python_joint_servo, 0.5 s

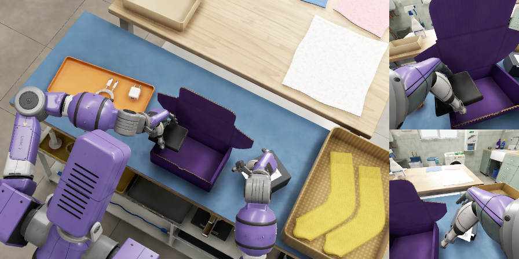R joints 101 68 -31 103 -105 78 -117, 590 -318 1003, 24 52 -82, 91 -42 0, 72, tips 15 -12 123, 15 105 124, 6 43 74, -10 41 66. L joints 140 31 -95 108 -115 63 -82, 578 -35 913, 3 -42 -91, -100 -7 0, 60, tips 15 6 125, 15 -94 125, 6 -45 63, -10 -43 56. Torso joints 253. Base. Camera -156 -406 2560, 43 16 -89, 48 -87 7
right.servo_j([1.769, 1.189, -0.548, 1.798, -1.834, 1.367, -2.038])
right.gripper.move(0.072)
right.move_thumb(0.015, -0.012, 0.123)
right.move_index(0.015, 0.105, 0.124)
right.move_middle(0.006, 0.043, 0.074)
right.move_ring(-0.010, 0.041, 0.066)
left.servo_j([2.451, 0.534, -1.654, 1.879, -2.009, 1.107, -1.423])
left.gripper.move(0.060)
left.move_thumb(0.015, 0.006, 0.125)
left.move_index(0.015, -0.094, 0.125)
left.move_middle(0.006, -0.045, 0.063)
left.move_ring(-0.010, -0.043, 0.056)
torso.move(0.253)
base.move(0.000, 0.000, 0.000)

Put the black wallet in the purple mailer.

right.servo_j([1.769, 1.189, -0.547, 1.798, -1.832, 1.367, -2.038])
right.move_index(0.015, 0.106, 0.124)
right.move_ring(-0.010, 0.040, 0.067)
left.servo_j([2.440, 0.183, -1.649, 1.580, -2.002, 1.096, -1.414])
left.gripper.move(0.045)
left.move_thumb(0.015, -0.017, 0.128)
left.move_index(0.016, -0.070, 0.126)
